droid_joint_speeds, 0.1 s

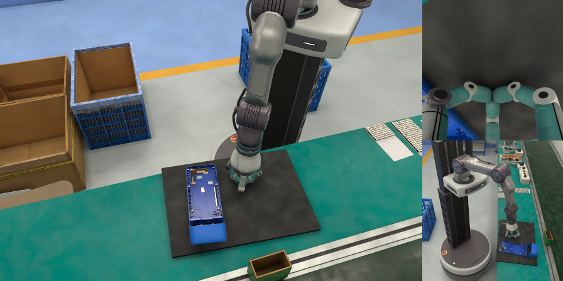R joints -10 75 90 6 -70, 475 71 761, 16 3 -99, 17 98 5, 3, tips 0 -9 110, 7 4 110, -7 4 111. Torso joints 697. Camera 930 231 1486, -57 -32 -76, -49 87 0

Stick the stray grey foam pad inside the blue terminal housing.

[0.08, -0.14, 0.09, 0.06, -0.17, 1.00, 0.000, 0.000, 0.000, 0.000, 0.000, 0.000, 0.000, 0.000, 0.000, 0.000]
